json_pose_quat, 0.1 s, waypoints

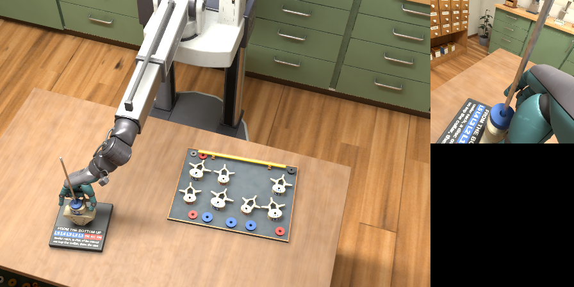R 856 -59 125, 43 1 -90, 18 -98 7, 48, tips 16 1 122, 15 95 120, 7 35 81, -8 30 74, -18 31 65. Base. Camera 1570 564 1615, -58 -15 -80, -29 96 3
{"arm": {"position": [0.856, -0.059, 0.125], "rotation": [0.015, 0.971, 0.098, 0.219], "gripper": 0.048, "thumb": [0.016, 0.001, 0.122], "index": [0.015, 0.095, 0.120], "middle": [0.007, 0.035, 0.081], "ring": [-0.008, 0.030, 0.074], "little": [-0.018, 0.031, 0.065]}, "base": [0.000, 0.000, 0.000]}

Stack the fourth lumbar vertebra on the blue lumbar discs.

{"arm": {"position": [0.856, -0.059, 0.126], "rotation": [0.013, 0.971, 0.098, 0.217], "gripper": 0.063, "thumb": [0.018, -0.010, 0.122], "index": [0.016, 0.103, 0.118], "middle": [0.007, 0.036, 0.087], "ring": [-0.008, 0.032, 0.078], "little": [-0.018, 0.033, 0.071]}}
